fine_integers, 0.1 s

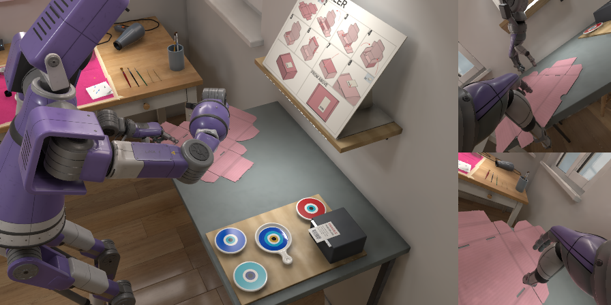R 562 123 892, 0 0 -100, 56 83 0, 63, tips 15 12 126, 21 88 126, 4 91 125, -12 94 122. L 360 148 848, 31 -2 -95, -95 3 -31, 72, tips 15 12 123, 15 -106 124, 6 -44 75, -10 -40 66. Base. Camera 45 -1029 1891, 33 67 -66, 90 -44 0
56166,12291,89164,-9220,-30010,10,6265,1522,1159,12569,2066,8753,12622,415,9095,12520,-1222,9415,12153,36014,14764,84757,-20185,20958,-3355,7191,1516,1229,12299,1544,-10557,12376,601,-4367,7466,-969,-4020,6590,0,0,0

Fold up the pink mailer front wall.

56195,12321,89178,-9244,-30009,-11,7761,1513,130,12416,2101,9364,12519,411,9342,12492,-1226,9394,12154,36004,14781,84733,-20188,20964,-3357,7216,1508,1202,12308,1538,-10567,12395,588,-4362,7454,-966,-4021,6581,-11,26,-2
